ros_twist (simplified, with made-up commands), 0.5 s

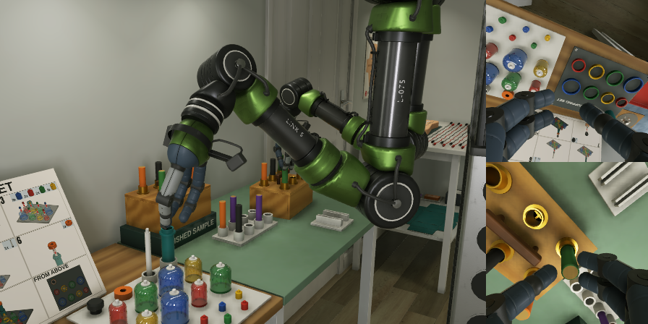R 440 -352 166, -4 5 -100, -73 68 6, 20, tips 0 -19 145, 12 19 147, -12 18 146. L 362 450 285, 27 8 -96, -10 99 5, 25, tips 0 21 145, 12 -21 146, -12 -20 146. Base. Camera -18 1077 554, 37 -89 -25, -92 -39 0

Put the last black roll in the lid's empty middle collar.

right_twist: {linear: {x: 0.032, y: 0.179, z: 0.025}, angular: {x: -0.03, y: -0.03, z: 0.09}}
right_gripper: {position: 0.023}
right_thumb: {thumb_x: 0.000, thumb_y: -0.003, thumb_z: 0.000}
right_index: {index_x: 0.000, index_y: 0.002, index_z: 0.000}
right_middle: {middle_x: 0.000, middle_y: 0.002, middle_z: 0.000}
left_twist: {linear: {x: 0.000, y: -0.001, z: 0.000}, angular: {x: 0.00, y: 0.00, z: 0.00}}
left_gripper: {position: 0.024}
left_thumb: {thumb_x: 0.000, thumb_y: 0.000, thumb_z: 0.000}
left_index: {index_x: 0.000, index_y: 0.000, index_z: 0.000}
left_middle: {middle_x: 0.000, middle_y: 0.000, middle_z: 0.000}
cmd_vel: {linear: {x: 0.000, y: 0.000}, angular: {z: 0.000}}
